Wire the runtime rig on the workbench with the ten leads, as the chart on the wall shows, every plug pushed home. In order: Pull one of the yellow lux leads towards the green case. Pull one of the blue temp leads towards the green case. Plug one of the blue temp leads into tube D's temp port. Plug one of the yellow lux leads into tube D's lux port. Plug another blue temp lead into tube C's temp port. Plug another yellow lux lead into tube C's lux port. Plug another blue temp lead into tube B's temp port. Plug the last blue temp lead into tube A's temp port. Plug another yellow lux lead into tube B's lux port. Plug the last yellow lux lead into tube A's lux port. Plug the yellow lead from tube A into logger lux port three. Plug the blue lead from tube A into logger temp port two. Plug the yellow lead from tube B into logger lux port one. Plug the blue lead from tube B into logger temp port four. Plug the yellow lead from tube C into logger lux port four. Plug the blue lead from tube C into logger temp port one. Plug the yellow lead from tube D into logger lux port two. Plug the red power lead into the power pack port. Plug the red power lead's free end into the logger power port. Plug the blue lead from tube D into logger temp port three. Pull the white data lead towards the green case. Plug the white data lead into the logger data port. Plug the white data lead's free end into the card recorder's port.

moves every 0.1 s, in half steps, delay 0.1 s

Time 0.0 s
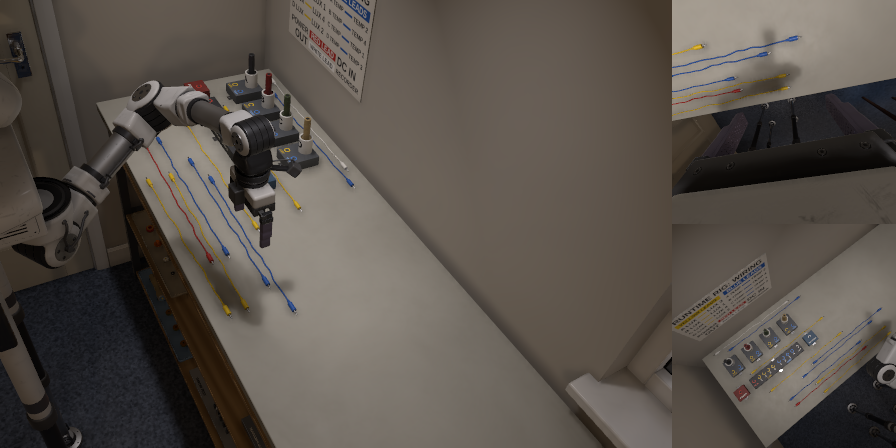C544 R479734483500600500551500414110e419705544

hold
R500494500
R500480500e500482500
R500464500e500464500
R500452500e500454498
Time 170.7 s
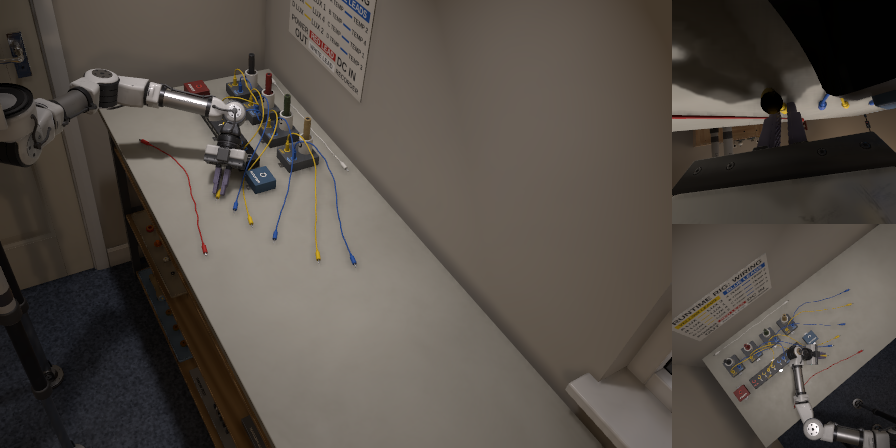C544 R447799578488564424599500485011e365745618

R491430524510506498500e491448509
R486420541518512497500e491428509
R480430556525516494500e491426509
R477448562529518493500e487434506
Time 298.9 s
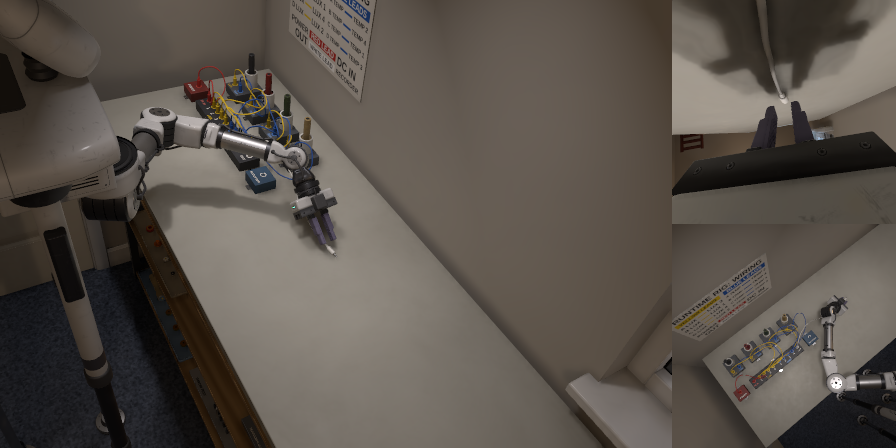C544 R525795533543564436583500556021e410748582

R507518493
hold
R500502500
hold
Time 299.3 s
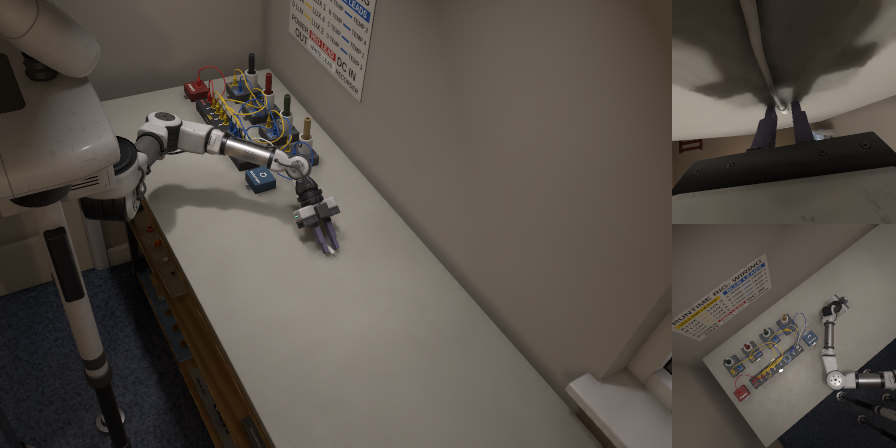C544 R527799531543564436583500556021e413750581

hold
R500502500500500500479
hold
hold
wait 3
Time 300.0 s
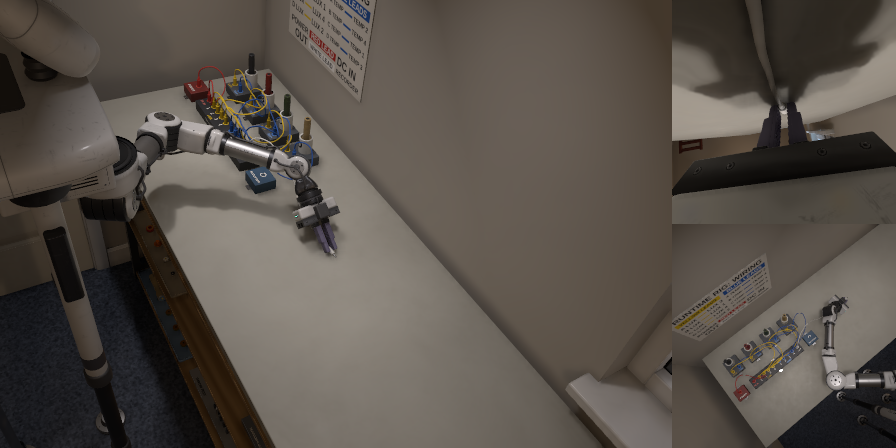C544 R527799531543564436583500556011e412750581

hold
hold
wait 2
R500478502
R497454505502500502500e495464509
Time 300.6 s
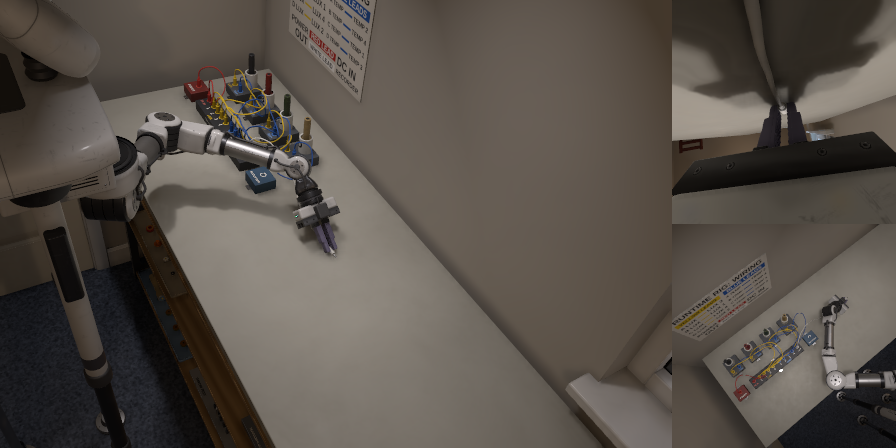C544 R527799531543564436583500556011e412750581

R484436513509508505500e500438512
R473428520516516510500
R467436525520522513500
R466452528522524513500
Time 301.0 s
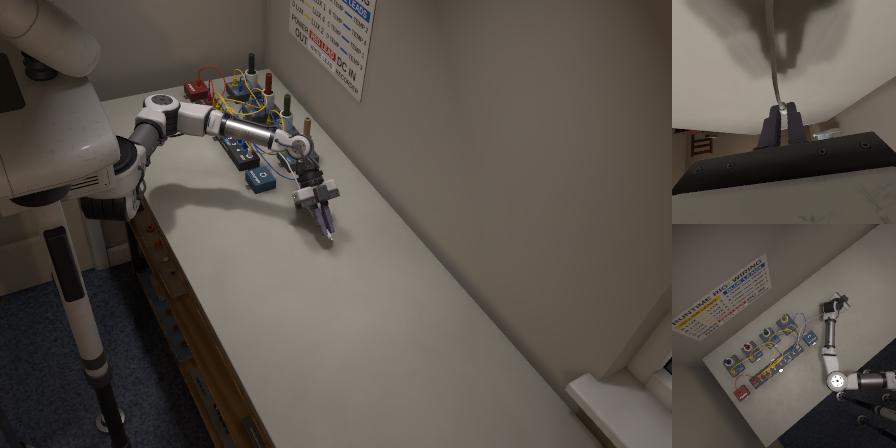C544 R523785535535571439587499549011e412738583

R464466530524526512500
R462474530526526512500
R462480530526526510500
R462484532528524508500
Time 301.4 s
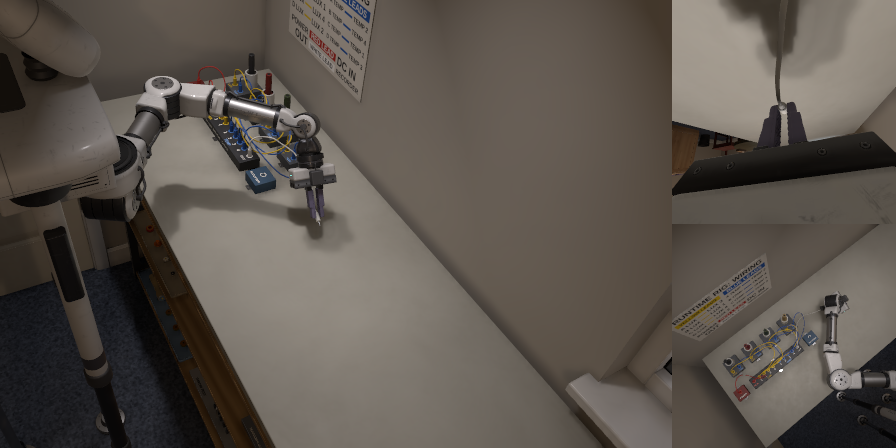C544 R515777541517584449595500532011e414726584

R464488532528524508500e501448496
R464490530527524506500e499448494
R464492528527524506500
R464494528527524504500
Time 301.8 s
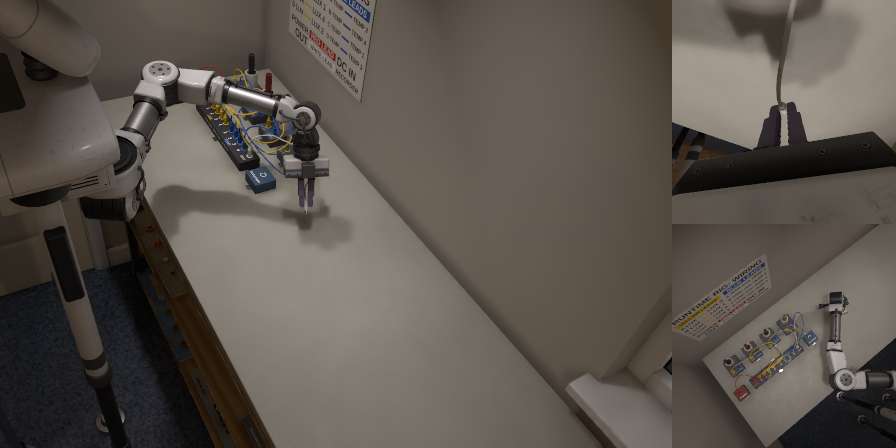C544 R507775548505594465599499514011e414715583

R466496529529526502500
R464498530529526502500
R464498530528524500500
R464500530528524498500
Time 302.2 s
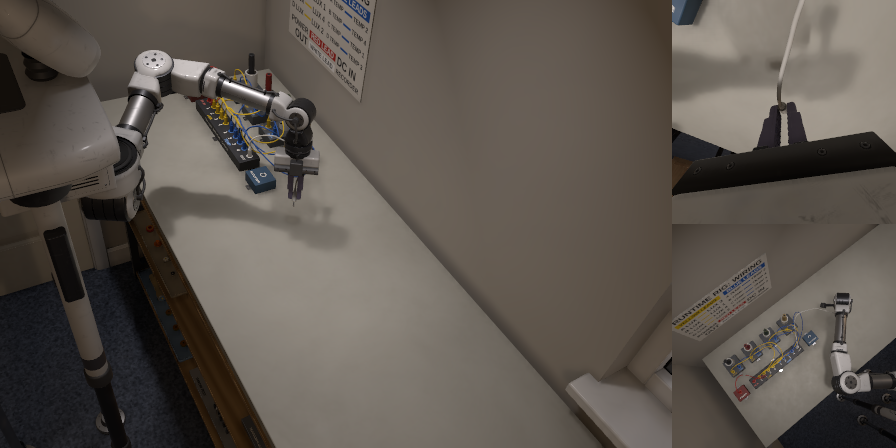C544 R499774555500599485600500495011e412708582

R466500529528524498500e472466492
R466500529528524498500e469468493
R464500530528524496500e461476494
R464502532525524492500e452482493
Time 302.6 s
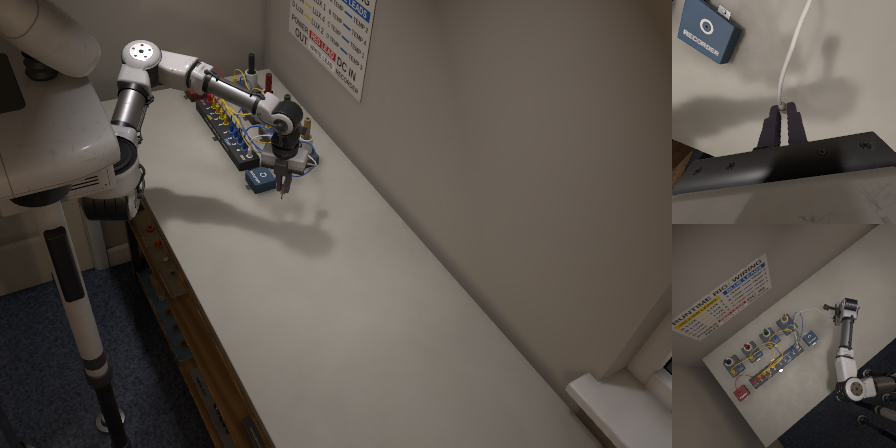C544 R492774561501600506597500476011e405701580

R464504532525524492500e445510500
R463502534527524492500e439520501
R463502536527524490500
R463502536524524488500
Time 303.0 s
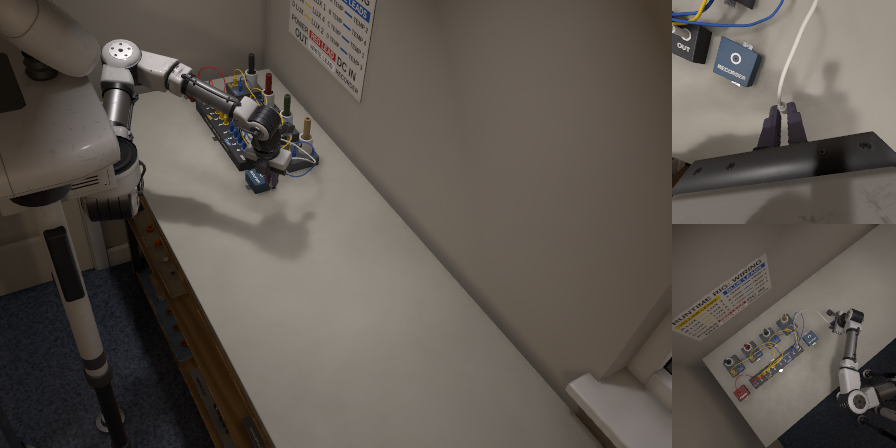C544 R484775569511596525591500459011e393702580

R463504538524524486500
R462506542524524486500
R461506547524524484500e408510470
R462504552522524484500e403516464
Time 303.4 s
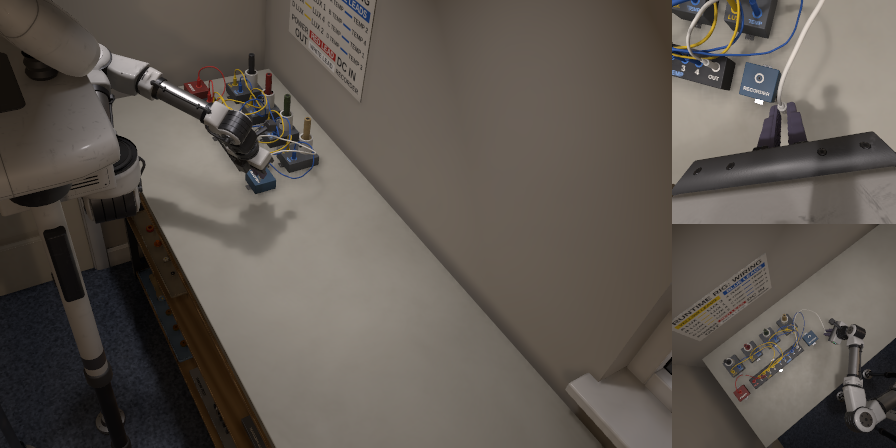C544 R476776577527589538582500443011e376703577

R469506563522524483500e409528463
R485512573520522483500e427538471
R516520562512516488500e481540497
R539526545505506495500e528534522
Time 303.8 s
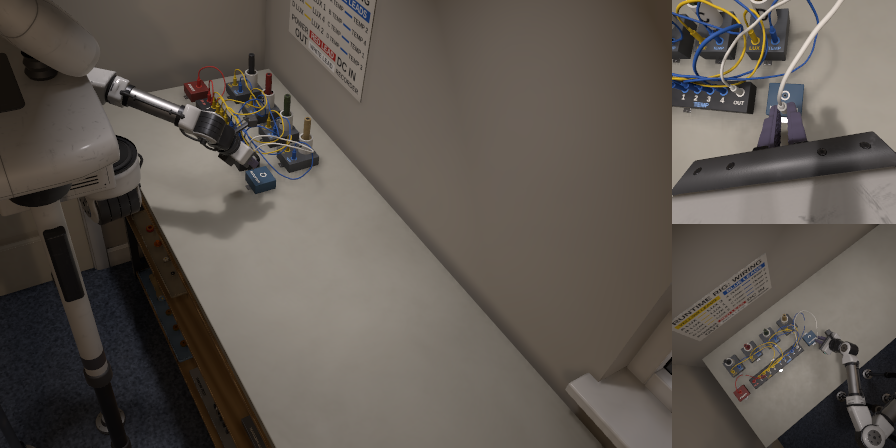C544 R471778591544578544571500430011e358708569

R536528523e536526525
R518526509e516518514
R505514503
hold
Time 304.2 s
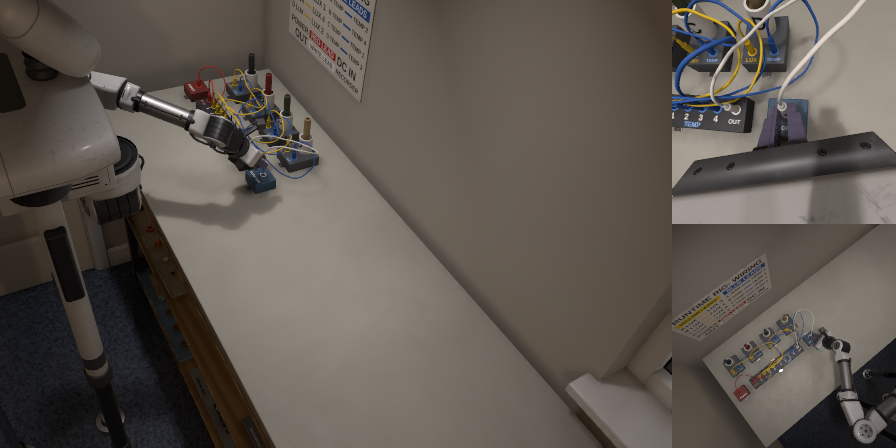C544 R477783596546577545570500429011e362714573

hold
hold
R500506500
R500512500498500498500
R500512500
